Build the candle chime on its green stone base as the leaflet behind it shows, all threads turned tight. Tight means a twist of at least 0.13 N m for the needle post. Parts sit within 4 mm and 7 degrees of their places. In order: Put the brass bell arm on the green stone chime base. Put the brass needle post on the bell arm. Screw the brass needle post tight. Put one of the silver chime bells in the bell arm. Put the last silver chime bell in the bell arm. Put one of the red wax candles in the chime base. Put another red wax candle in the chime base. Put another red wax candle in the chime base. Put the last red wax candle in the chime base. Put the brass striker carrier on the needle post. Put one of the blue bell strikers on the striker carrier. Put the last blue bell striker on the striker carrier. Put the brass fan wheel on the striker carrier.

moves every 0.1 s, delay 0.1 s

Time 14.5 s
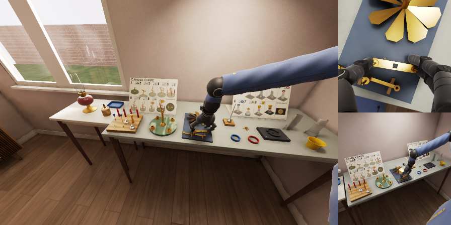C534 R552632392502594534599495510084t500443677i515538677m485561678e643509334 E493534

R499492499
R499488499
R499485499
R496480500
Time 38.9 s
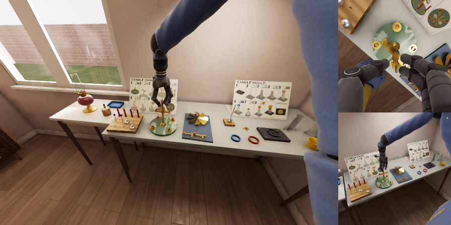C534 R487590408500600500577500563021t500477677i515521678m485520678e554451330 E493534

R501498500500458499500e501504504
R500498500499466500500e500503504
R500499500499476500500e500503504
R500499500500487500500
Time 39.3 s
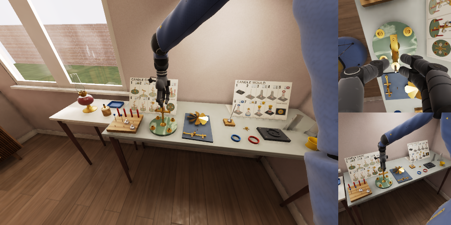C534 R488590408500600500531500595021t500477677i515521678m485520678e554451330 E493534

hold
hold
R499498497t500504499i500497500m500498500e504504504
R500498495500501500500t500506499i500495500m500496500e508506506
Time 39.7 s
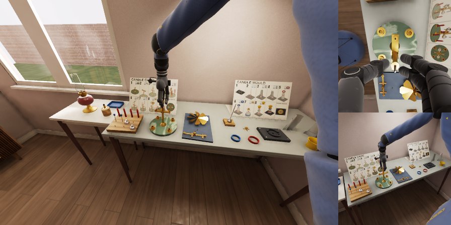C534 R488590409500600500524500597021t500477677i515521678m485520678e554451330 E493534

Re509507508
R500498498500502500500t500504500i500495500m500496500e507508508
Rt500504501i500501500m500496501e503506506
R499499499500501499500t500504501i500501500m500496501
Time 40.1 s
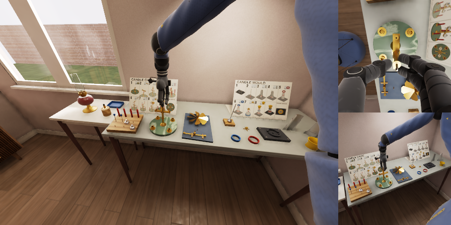C534 R488590408500600500526500597011t500483676i515517678m485516678e558453332 E493534

R498499498500501499500t500505500i500501500m500496500e502505506
R499499498500502500500t500506500m500494500e507508509
Rt500505500m500494500e508509509
R500499499500501500500m500495500e506509508
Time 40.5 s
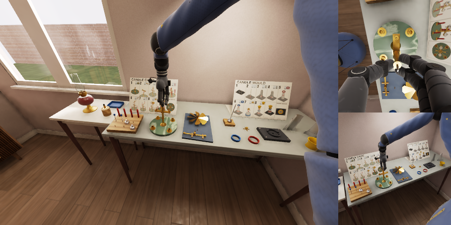C534 R488590408500600500528500596003t500489677i515519678m485511678e560455334 E493534

R498499499500501500500t500504497i500495498m500498498e503507506
R498498499500503500500t500507496i500492497m500497497e501504504
R498499498501509500500t500509495i500491497m500496497e501504505
R498498498501518500500e500503504
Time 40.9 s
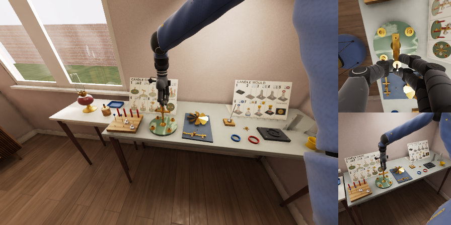C534 R488590408500600500532500595000t500491676i515517678m485506676e562456335 E493534

R497498498500531500500t500510495i500491497m500496498
R496498498500543500500t500505497i500494498m500499500
R496498498500548500500t500506497i500493498e510515513
R496498498500549500500t500509496i500492497m500497499e508515513
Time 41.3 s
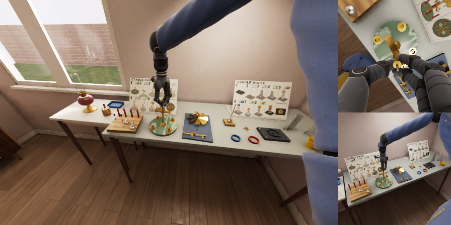C534 R487590407500600500575500566000t500491676i515517678m485505676e565459338 E493534

R496499498501550500500t500511495i500491497m500496498e508517514
R496499499501550500500t500511495m500496498e508518514
R497499500500549500500t500512495i500490496m500496498e507518515
R497498500500549500500
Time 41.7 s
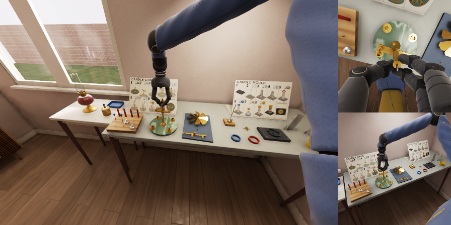C534 R486590407500600501600500497000t500491676i515516678m485504675e569465343 E493534

R497499501500550500500
R498499501500550499500
R499499501500549499500e502516512
R499499501500549500500
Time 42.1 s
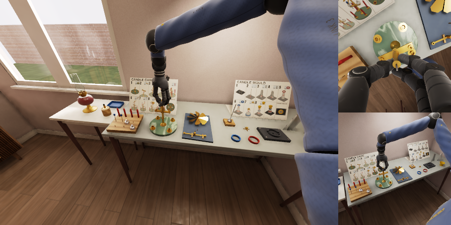C535 R485590408500600500571500429000t500491676i515516677m485504675e573473348 E493534

R500499501500550500500
R501499501500550499500e503516510
R502500500500549499500
R502499499500549499500i500491497
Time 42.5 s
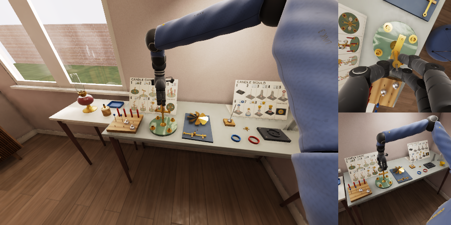C535 R485590410500600500503500400000t500491676i515516677m485504675e575479352 E493534

R503500499500550499500e504515509
R503500499500550499500
R503500498500549500500
R503500497500550500500e506515507
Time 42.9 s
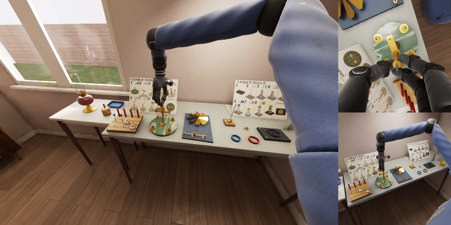C535 R486590411500600500434500425000t500491676i515516678m485504675e578485355 E493534

R503500497500550499500
R502500496500548499500i500490496
R502500495500546500500e505513506
R502500495500544500500e502500500
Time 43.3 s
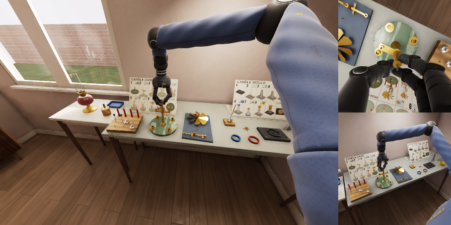C535 R487590411500600501401500490000t500492676i515516678m485504675e580490358 E493534

R501500495500544499500e499496498
R500500494500545499500e501504502
R500500494500546500500e503508503
R499500495500545500500e502505502
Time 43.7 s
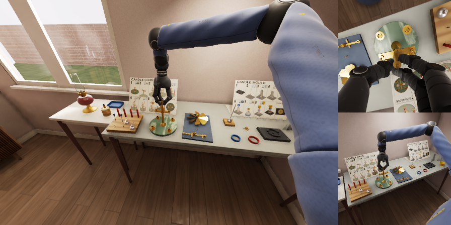C535 R489590410500600500417500555000t500492676i515517678m485504675e582491358 E493534

R498500494500543500500e501503502
R497499494500542500500e497490496
R497499495500540500500e491475488
R497499495500532500500e490476487
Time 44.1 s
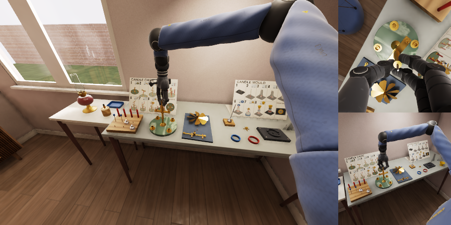C535 R489590409500600500469500595000t500493676i515517678m485504675e582489357 E493534

R497499496500522500500e495490495
R497499497500512500500
Rt500509495i500487496
hold
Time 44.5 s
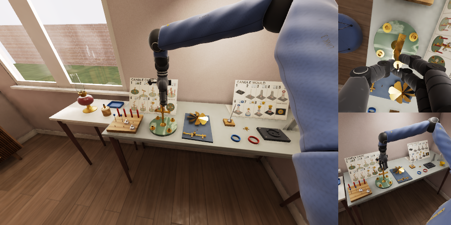C535 R489590408500600500498500600000t500493676i515518678m485505675e580483354 E493534

hold
R499498499500500500500
hold
R499499498
hold
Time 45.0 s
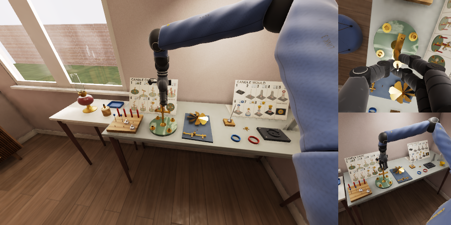C535 R489590408500600500498500600000t500493675i515517678m485504675e580483354 E493534

R499499499500500500500
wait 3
R498499498500499500500t500507497i500491497m500497499
R497499498500497500500t500502499i500497499m500499500
Rt500499500i500501500m500501500
R498499498500497500500t500498500i500502500m500502500
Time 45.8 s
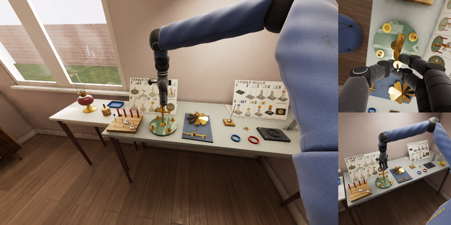C535 R489590408500600500497500600000t500492676i515518678m485505676e580483354 E493534

R498499499500488500500t500497500i500503500m500504500
R499499500500478500500t500496500i500503500m500505500
R500498501500466500500t500487500i500507500m500512501e493492496
R500498502500456500500i500504500m500512502
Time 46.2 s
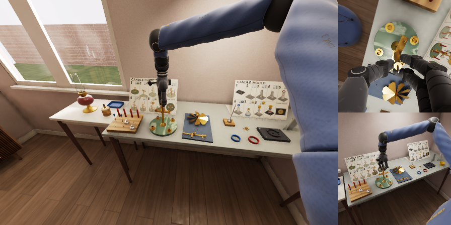C534 R488590408500600500478500598003t500489676i515521678m485508676e580482353 E493534

R498498502500452500500t500492500i500501500e490488494
R498498502500451500500i500496500m500505502
R498498502500451500500t500499501m500503501e489488494
R497499501500450500500
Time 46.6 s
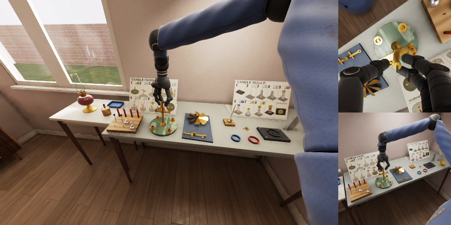C534 R488590410500600500420500561021t500478676i515524678m485519678e576476350 E493534

R496498501500450500500i500499500e487487493
R496499500500451500500e487487492
R496498500500451500500e487487491
R496498499500449500500e487488491
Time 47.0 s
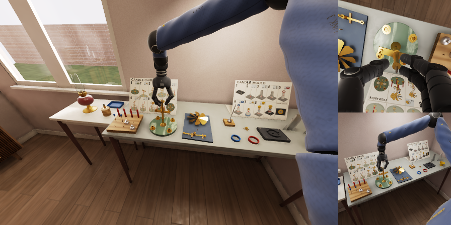C534 R487590411500600500401500489022t500477677i515521678m485521678e570470346 E493534

R496498499500448500500e486487491
R496499498500449500500e485487490
R496498497500449500500e485486489
R496498497500448500500e485487489
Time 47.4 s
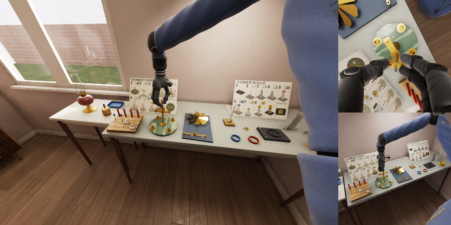C534 R486590410501600500437500423022t500477677i515521678m485521678e564463341 E493534

R497497497500448500500e485487489
R498499495500448500500
R499498496500449500500e485487487
R499498496500451500500e483488487
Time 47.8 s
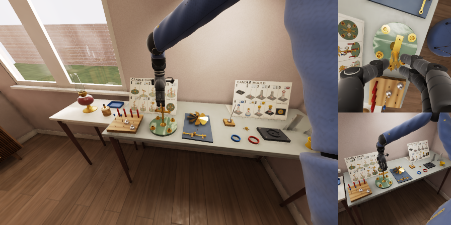C534 R485590409501600500511500401022t500477677i515521678m485521678e557456336 E493534

R499498496500452500500
R500499496499453500500e493495495
R501498496499453500500e500499500
R502499497500453500500e503501501
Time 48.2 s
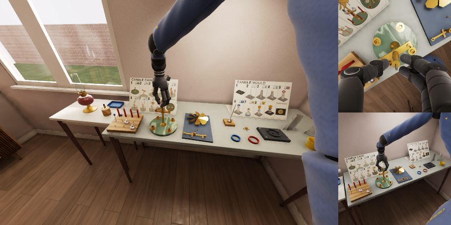C534 R485590408501600500575500434022t500477677i515521678m485521678e551451330 E493534

R502499497500453500500e504502502
R502498497500453500500e503502502
R502498498500453500500e503502502
R502499498499453500500e503503503
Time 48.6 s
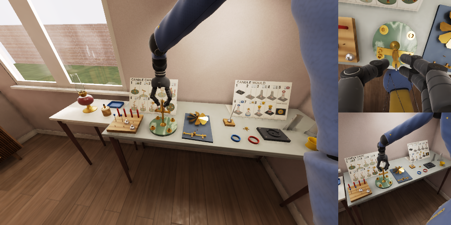C534 R486590407500600500600500500022t500477677i515521678m485521678e553451329 E493534

R502499498499453500500e502503504
R502499499500453500500e502503504
R502498500500454500500e502503504
R502498500500456499500e501504504
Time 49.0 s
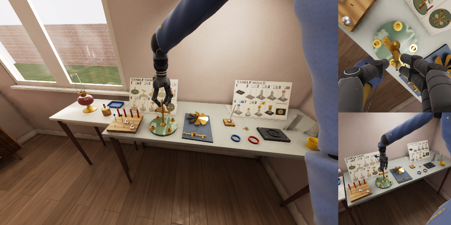C534 R487590407500600500576500566022t500477677i515521678m485521678e554451329 E493534

R501499500500464499500e500504504
R500499500500473500500
R500499500500483500500e500502503
hold
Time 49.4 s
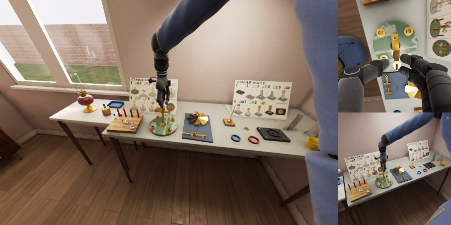C534 R488590408500600500530500595022t500477677i515521678m485521678e554451329 E493534

hold
hold
Rt500505500i500496500m500496500e502505506
R498499499500501500500t500506500i500495500m500495500e505508509
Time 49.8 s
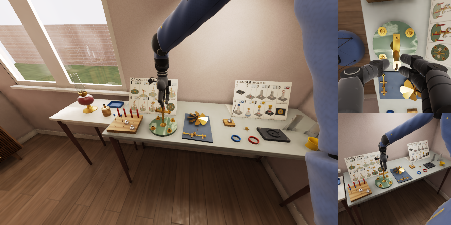C534 R488590408500600500524500597022t500477677i515521678m485521678e555451330 E493534

R499500499500502500500t500506500i500495500m500495500e507509509
Rt500506500i500495500m500495500e507509509
R499498499500501500500t500506500i500499500m500495500e507508509
R499499499500501500500t500506500i500501500m500495500e506508509
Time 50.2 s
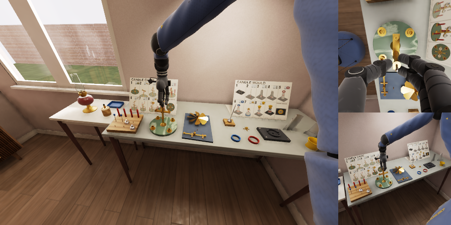C534 R488590408500600500526500597009t500485677i515517679m485515678e558453332 E493534

R499499498500502500500t500506500m500495500e506509509
Rm500495500e506509508
R499498499500501500500t500503499i500497499m500498499
R499499499500501499500t500507496i500492497m500496497
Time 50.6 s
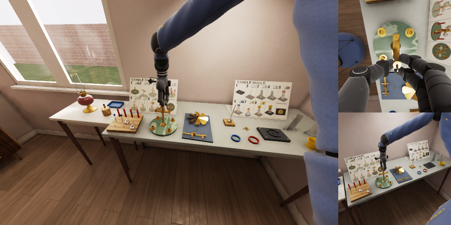C534 R488590408500600500528500596002t500490678i515518679m485509678e562456335 E493534

R499499499500502499500t500511494i500488496m500493496
R499499499500503500500t500513493i500488496m500493497
R499498499501509500500t500508496i500491497m500497499
R499498499501517500500t500509496i500491497e501503504
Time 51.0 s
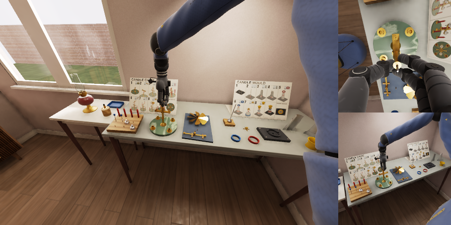C534 R488591408500600500532500595000t500491676i515516678m485504675e562456335 E493534

R498498498500531500500t500511495i500490497m500497499
R496498498500543500500t500513494i500489496e509513511
R496499498500549500500t500512494e510515513
R496498498501550500500m500496498
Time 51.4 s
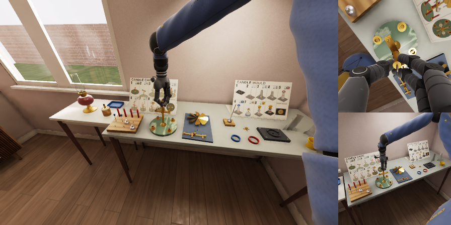C534 R487590407500600500575500566000t500491676i515516678m485504675e564459338 E493534

R496499499501550500500t500513494
R496499499500550500500
R497499500500549500500e506517513
R497499500500549500500
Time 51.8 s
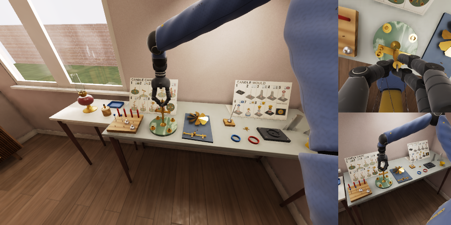C534 R486591407500600500600500496000t500491676i515516678m485504675e569466343 E493534

R497499500500549500500
R498499500500550500500
R498499500500550499500e503516512
R499499501500549499500
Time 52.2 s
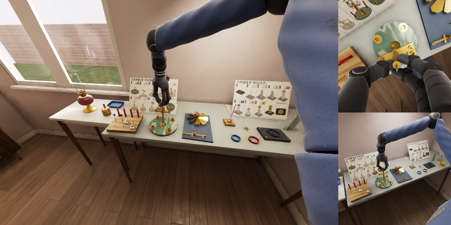C535 R485590408500600500571501429000t500491676i515515678m485504675e573473348 E493534

R499499500500549500500
R500499500500549500500e505517510
R501499500500549500500
R501499499500550499500
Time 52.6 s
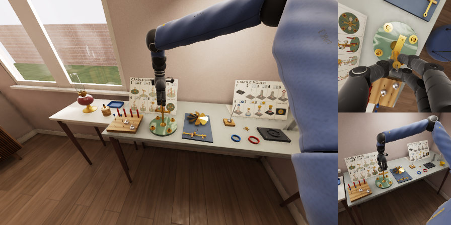C535 R485590410500600500503500400000t500491676i515515678m485504675e575479352 E493534

R502500499500550499500e503515510
R502500499500550499500
R502500498500549500500
R502499497500549500500e505515507
